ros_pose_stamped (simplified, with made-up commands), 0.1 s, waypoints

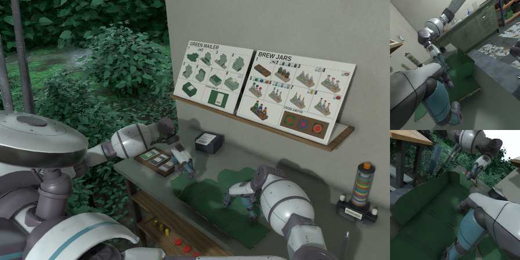R 748 -141 21, 1 2 -100, 12 99 2, 119, tips 22 -10 151, 30 130 154, 6 131 154. L 766 169 58, -1 -12 -99, 15 98 -12, 24, tips 23 -28 133, 25 -90 135, 8 -54 93. Camera -79 -652 918, 67 58 -46, 63 -77 -7
right_pose: {position: {x: 0.7477, y: -0.1409, z: 0.0206}, orientation: {x: 0.058, y: 0.998, z: 0.010, w: 0.006}}
right_gripper: {position: 0.1190}
right_thumb: {thumb_x: 0.0220, thumb_y: -0.0098, thumb_z: 0.1514}
right_index: {index_x: 0.0298, index_y: 0.1298, index_z: 0.1535}
right_middle: {middle_x: 0.0058, middle_y: 0.1311, middle_z: 0.1542}
left_pose: {position: {x: 0.7655, y: 0.1691, z: 0.0580}, orientation: {x: -0.077, y: -0.995, z: 0.059, w: 0.002}}
left_gripper: {position: 0.0237}
left_thumb: {thumb_x: 0.0235, thumb_y: -0.0282, thumb_z: 0.1334}
left_index: {index_x: 0.0248, index_y: -0.0903, index_z: 0.1351}
left_middle: {middle_x: 0.0085, middle_y: -0.0543, middle_z: 0.0932}

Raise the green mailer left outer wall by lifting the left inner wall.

right_pose: {position: {x: 0.7481, y: -0.1401, z: 0.0064}, orientation: {x: 0.065, y: 0.998, z: -0.014, w: -0.002}}
right_gripper: {position: 0.1188}
right_thumb: {thumb_x: 0.0235, thumb_y: -0.0081, thumb_z: 0.1519}
right_index: {index_x: 0.0300, index_y: 0.1295, index_z: 0.1536}
right_middle: {middle_x: 0.0022, middle_y: 0.1341, middle_z: 0.1554}
left_pose: {position: {x: 0.7721, y: 0.1974, z: 0.0320}, orientation: {x: -0.077, y: -0.995, z: 0.061, w: 0.004}}
left_gripper: {position: 0.0241}
left_thumb: {thumb_x: 0.0235, thumb_y: -0.0272, thumb_z: 0.1333}
left_index: {index_x: 0.0241, index_y: -0.0896, index_z: 0.1357}
left_middle: {middle_x: 0.0085, middle_y: -0.0545, middle_z: 0.0926}
